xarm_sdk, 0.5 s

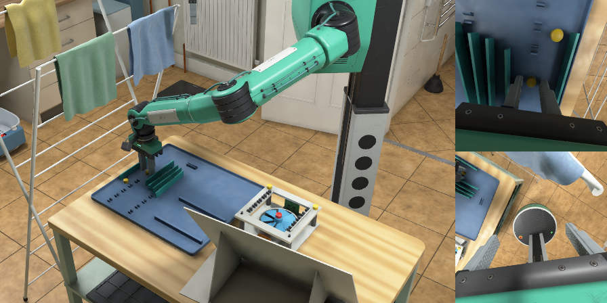R 500 -39 1297, 0 0 -100, 0 -100 0, 110. L 666 266 885, 0 0 -100, 72 -69 0, 28. Base. Camera 503 1781 2018, -5 -82 -58, -100 6 1
right.set_servo_cartesian([499.8, -39.0, 1296.9, 179.9, 0.1, 0.0])
right.set_gripper_position(850)
left.set_servo_cartesian([665.9, 265.7, 885.3, -179.9, -0.1, 46.2])
left.set_gripper_position(217)
base.move(0.0, 0.0, 0.0)

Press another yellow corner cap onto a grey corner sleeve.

right.set_servo_cartesian([499.5, -39.1, 1297.0, 179.9, 0.1, 0.0])
left.set_servo_cartesian([666.0, 266.3, 879.1, -179.9, 0.0, 46.2])
